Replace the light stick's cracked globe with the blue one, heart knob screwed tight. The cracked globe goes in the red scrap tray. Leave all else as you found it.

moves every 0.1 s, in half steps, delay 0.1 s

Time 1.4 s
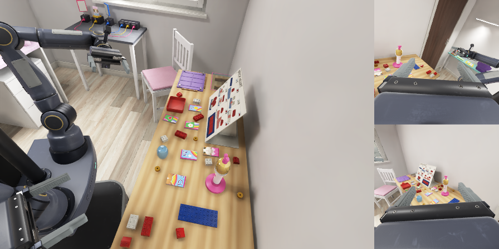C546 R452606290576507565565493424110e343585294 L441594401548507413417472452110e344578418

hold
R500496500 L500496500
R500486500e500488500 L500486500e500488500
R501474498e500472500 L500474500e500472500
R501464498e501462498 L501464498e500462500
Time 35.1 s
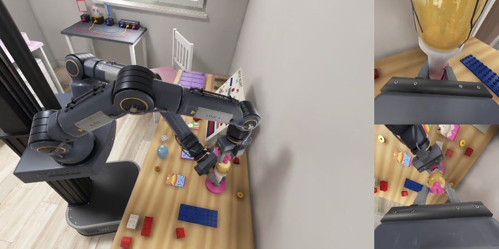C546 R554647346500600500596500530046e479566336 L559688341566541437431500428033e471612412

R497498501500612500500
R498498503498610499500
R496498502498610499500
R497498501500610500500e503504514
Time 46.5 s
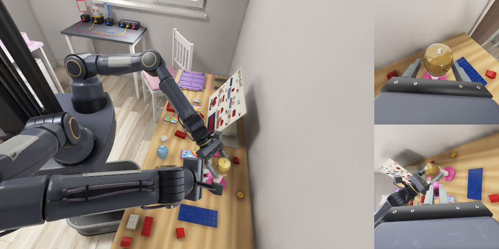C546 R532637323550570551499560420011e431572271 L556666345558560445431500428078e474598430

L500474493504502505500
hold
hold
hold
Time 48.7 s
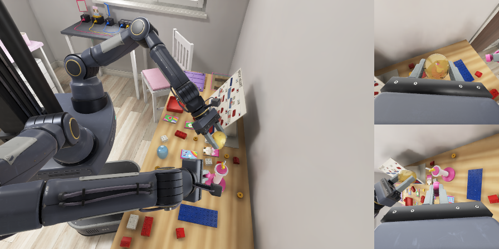C546 R531636323551569551500560420011e430573269 L548638361563563455442500418057e463569441

L447502599501476503500e450442522
L449504598499476502500e465468554
L449508600500476500500
L450510596500476500500
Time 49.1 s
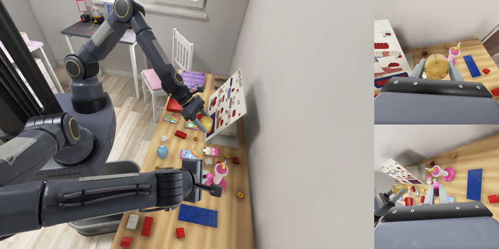C546 R531637323551569551500560420011e430574269 L536639385571564469460500408057e450554450

L449512598500476500500
L451516594500476500500
L450520596500476500500
L449522593500478500500
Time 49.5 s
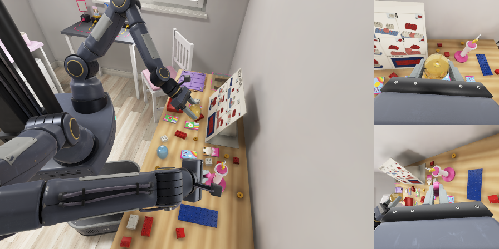C546 R531636323551569551500560420011e430574269 L525642406575563482477500403057e443552463

L451528594502476501500
L452532593502476501500
L451534590500478500500
L451538590500478500500
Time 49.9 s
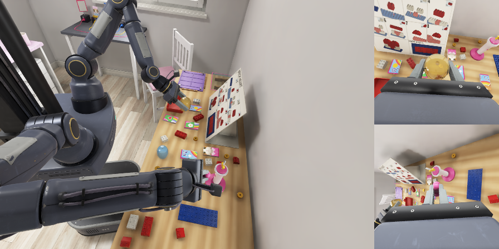C546 R531636323551569551500560420011e430574269 L514648427577564496495500400057e439553473

L450542592500478500500
L452544588500478500500
L452544588500478500500
L451544587500478500500
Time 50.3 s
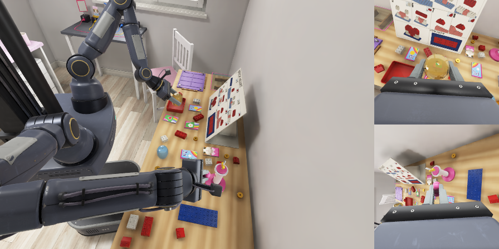C546 R531636323551569551500560420011e430574269 L505657444577564507509500400057e437556480

L452544585500478500500
L451546587502478501500e497532538
L453544584502480501500e495530537
L458538575500482500500
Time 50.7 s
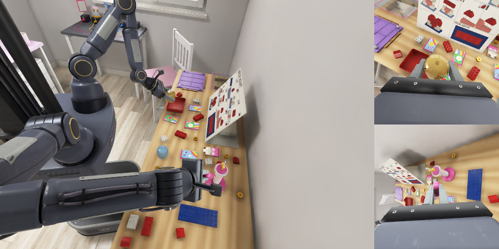C546 R531636323551569551500560420011e430574269 L495667463575564520526500403057e436563490

L469528556500486500500
L479518536500490500500
L489508517
hold
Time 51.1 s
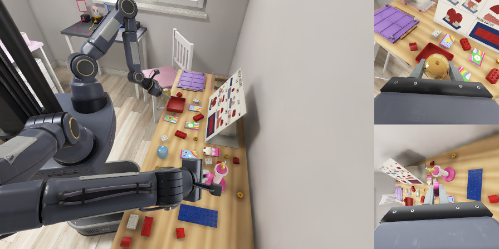C546 R531636323551569551500560420011e430573269 L488674476572564528536500407057e434568497

hold
L497498501
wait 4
L500500500
hold
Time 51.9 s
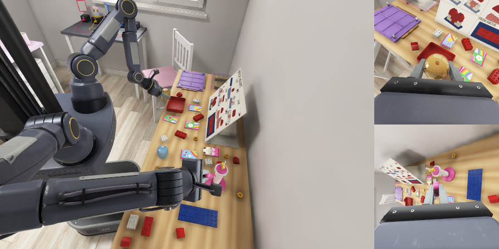C546 R531636323551569551500560420011e430573269 L488674476572564528536500407057e434568497

L500500500
hold
hold
L513504506
L532512513
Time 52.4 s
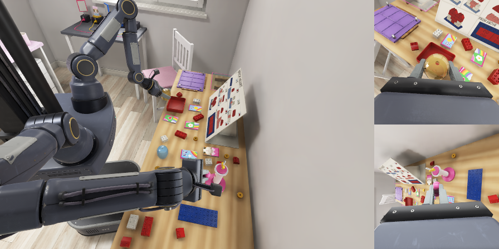C546 R531636323551569551500560420011e430573269 L488674476572564528536500407057e434569497

L549520520
L561528523
L555538522
L541546517
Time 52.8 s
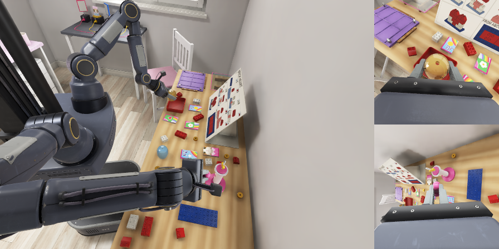C546 R531636323551569551500560420011e430573269 L498678480572564528536500407057e438573497

L524550511
L509548504e526548505
L501540503
L499532502
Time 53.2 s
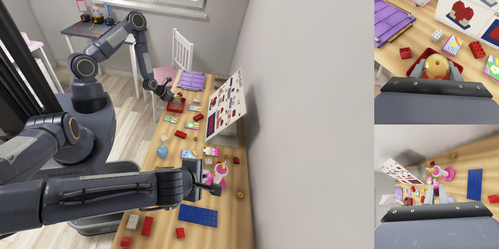C546 R531636323551569551500560420011e430573269 L505689482572564528536500407057e444583499

L497518501
hold
hold
hold
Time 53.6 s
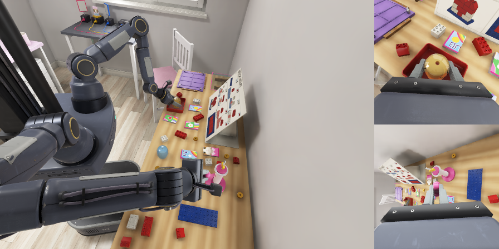C546 R531636323551569551500560420011e430573269 L505694483572564528536500407057e445588499

hold
L498500499500500500512
hold
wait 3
L499498502
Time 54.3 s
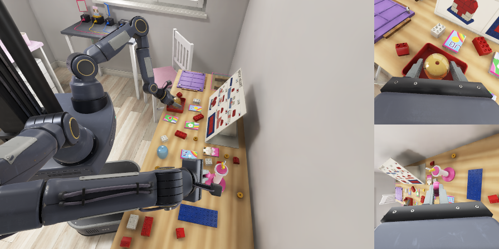C546 R531636323551569551500560420011e430573269 L505694482572564528536500407069e445588499

L494488501
L488468497
L478444490
L470422483501504498500
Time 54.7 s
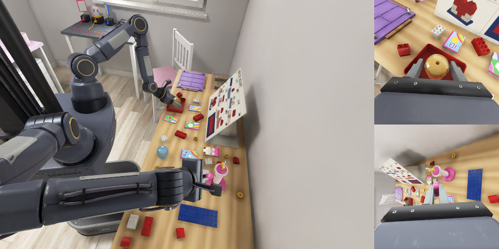C546 R532636323551569551500560420011e430573269 L504691482572564528536500407069e444585499

L466424461500516500504
L469446427500532500500
L473468402500546500508e486472489
L475486391500554500500e497490493
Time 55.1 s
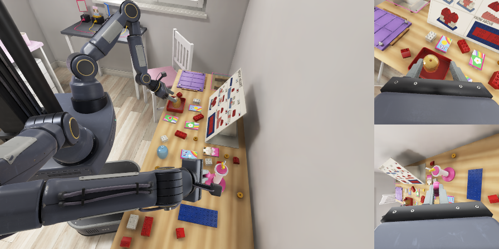C546 R531636323551569551500560420011e430573269 L497676473575564519525500403069e437571497

L478494388500558500512e503502499
L477496385498560499500e509508501
L474498383498560499504e514510497
R497500501 L471500386500558500500
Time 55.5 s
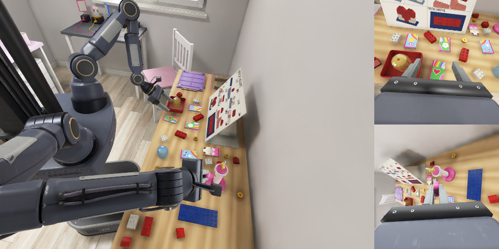C546 R531636323551569551500560420011e430573269 L492674448576564486482500402081e437570496

L473502387500554500500
L475506388500550500500
L478514390499546502503
L479518389497542501500e559532460
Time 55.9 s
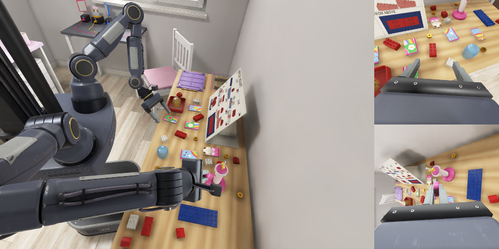C546 R531637323551569551500560420011e430574269 L486675420562564454440501420088e446575491

L482522395498536499500
L485528402500530500500
L487526418500524500500
L490518439500516500500
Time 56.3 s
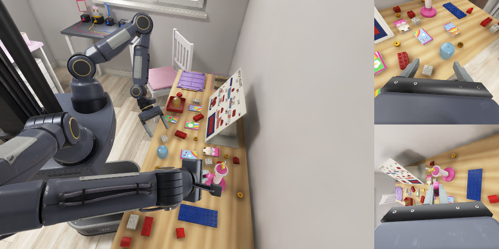C546 R531637323551569551500560420011e430573269 L483680400550564441423500436088e457581482

L494508465500508500500
L496502488500504500500
hold
hold
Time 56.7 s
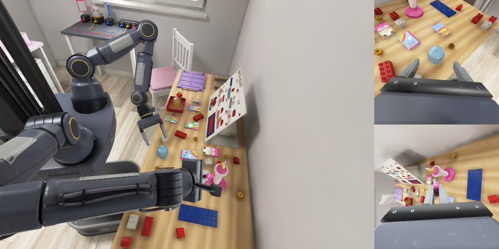C546 R531637323551569551500560420011e430573269 L482683391544564437418500443088e462585476

hold
hold
L509512487500500500497
L520528473
